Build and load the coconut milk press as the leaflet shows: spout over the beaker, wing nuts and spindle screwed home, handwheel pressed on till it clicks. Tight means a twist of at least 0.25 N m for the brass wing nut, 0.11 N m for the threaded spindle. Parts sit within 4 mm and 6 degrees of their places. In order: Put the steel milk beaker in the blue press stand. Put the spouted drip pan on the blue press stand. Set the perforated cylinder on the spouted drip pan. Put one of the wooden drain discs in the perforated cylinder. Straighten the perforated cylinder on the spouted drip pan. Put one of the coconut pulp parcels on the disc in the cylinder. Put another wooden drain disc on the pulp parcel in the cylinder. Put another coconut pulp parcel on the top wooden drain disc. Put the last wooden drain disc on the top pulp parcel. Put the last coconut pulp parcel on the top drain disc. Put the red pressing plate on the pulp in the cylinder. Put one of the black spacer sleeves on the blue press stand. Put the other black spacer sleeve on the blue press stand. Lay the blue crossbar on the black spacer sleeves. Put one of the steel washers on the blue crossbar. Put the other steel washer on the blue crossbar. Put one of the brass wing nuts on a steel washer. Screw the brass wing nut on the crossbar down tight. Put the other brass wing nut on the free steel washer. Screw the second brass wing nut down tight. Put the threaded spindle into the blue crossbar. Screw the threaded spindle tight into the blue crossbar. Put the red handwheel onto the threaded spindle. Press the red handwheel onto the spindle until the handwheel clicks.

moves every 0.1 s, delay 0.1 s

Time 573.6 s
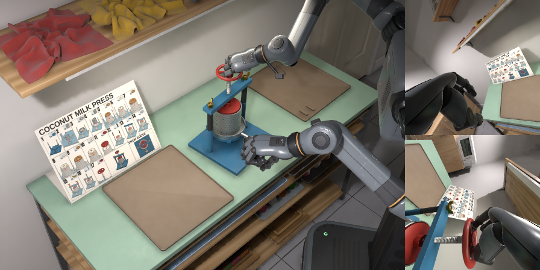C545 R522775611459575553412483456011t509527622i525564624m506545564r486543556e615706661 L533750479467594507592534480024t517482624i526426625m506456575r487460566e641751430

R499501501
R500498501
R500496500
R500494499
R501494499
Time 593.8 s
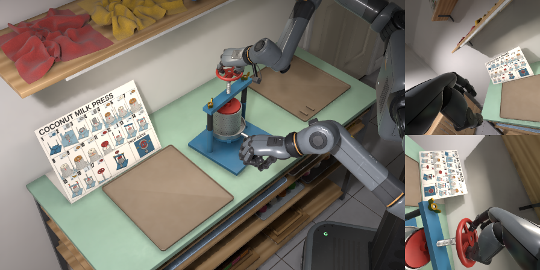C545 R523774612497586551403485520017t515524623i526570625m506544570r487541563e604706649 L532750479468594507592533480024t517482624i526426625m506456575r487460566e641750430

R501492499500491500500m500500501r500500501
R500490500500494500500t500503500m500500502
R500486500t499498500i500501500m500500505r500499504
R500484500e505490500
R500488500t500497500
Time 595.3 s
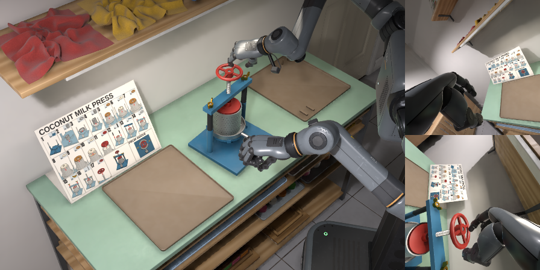C545 R534766611490586550401484507024t517518623i526574625m506544575r487540567e614701658 L532750479468594507592533480024t517482624i526426625m506456575r487460566e641751430

R531500500
R516500500
hold
hold
R500500500
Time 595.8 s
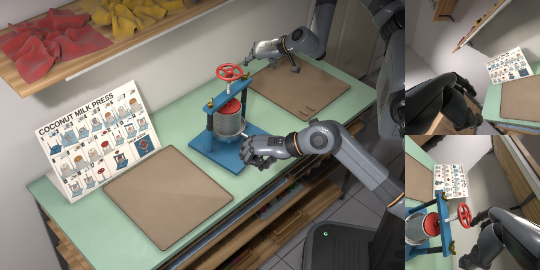C545 R548766611490586550401484507047t517503623i527589625m506544575r487540567e620699662 L532750479468594507592533480024t517482624i526426625m506456575r487460566e641750430

hold
hold
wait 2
R504495507500506500500
R508490513500512500500
R510487516500515500500
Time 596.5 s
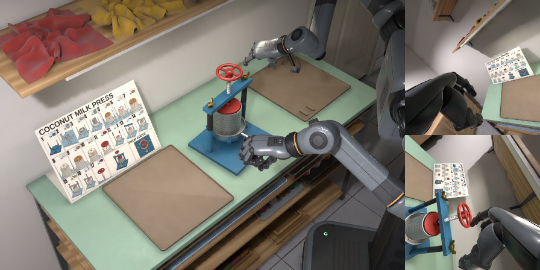C545 R548765612492586551402485511047t517503623i527589625m506544575r487540567e620699662 L532750479468594507592533480024t517482624i526426625m506456575r487460566e641750430

R510488517500516500500
R510488517500516500500
R509488516501515500500
R509488515501514499500e503492497
R508490513500513499500
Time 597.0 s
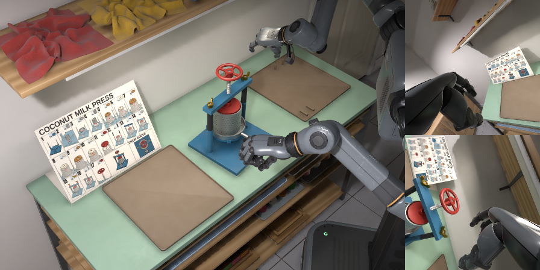C545 R554759621506586551409484538047t517503623i527589625m506544575r487540567e622696662 L532750479467594507592533480024t517482624i526426625m506456575r487460566e641750430

R505494508500508500500
hold
hold
hold
hold
hold
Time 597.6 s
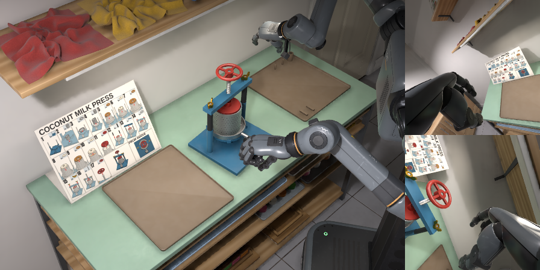C545 R556756625513586550414485548047t517503623i527589625m506544575r487540567e623695662 L532750479467594507592533480024t517482624i526426625m506456575r487460566e641750430

hold
hold
hold
hold
R500499500
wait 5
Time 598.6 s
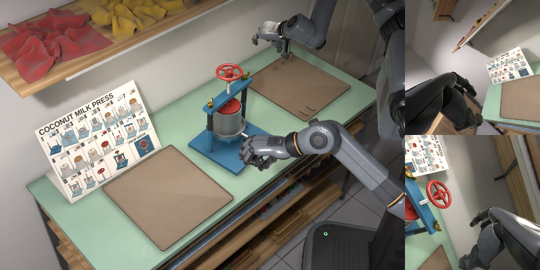C545 R556756625513586550414485548047t517503623i527589625m506544575r487540567e623695662 L532750479467594507592533480024t517482624i526426625m506456575r487460566e641750430

hold
hold
hold
hold
hold
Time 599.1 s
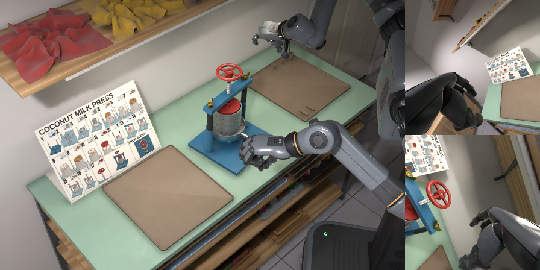C545 R556756625513586550414485548047t517503623i527589625m506544575r487540567e623695662 L532750479468594507592533480024t517482624i526426625m506456575r487460566e641750430

done
